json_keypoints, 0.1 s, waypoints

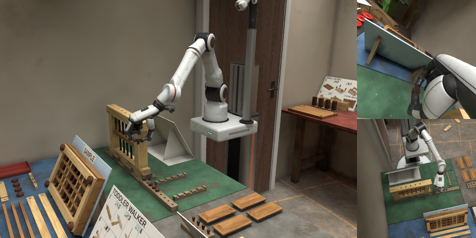R 698 188 1019, 16 -7 -98, 94 -29 17, 7, tips 25 45 154, 26 84 157, 9 62 97, -14 58 87, -31 57 78. Base. Camera 1351 1583 1595, -52 -81 -29, -84 54 0
{"arm": {"points": [679.2, 196.3, 1137.1, 685.8, 191.5, 1016.6, 710.8, 183.8, 1021.2], "thumb": [24.5, 45.0, 154.5], "index": [25.8, 84.1, 157.1], "middle": [9.0, 61.7, 97.1], "ring": [-13.8, 58.4, 86.5], "little": [-30.5, 56.7, 78.1]}, "base": [0.0, 0.0, 0.000]}

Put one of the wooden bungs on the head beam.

{"arm": {"points": [675.5, 152.2, 1197.2, 682.7, 146.3, 1077.0, 704.4, 140.0, 1080.8], "thumb": [24.7, 47.3, 153.6], "index": [26.2, 81.5, 156.0], "middle": [8.9, 61.7, 98.3], "ring": [-13.9, 58.5, 86.6], "little": [-30.0, 56.9, 78.3]}, "base": [0.2, 0.2, 0.000]}
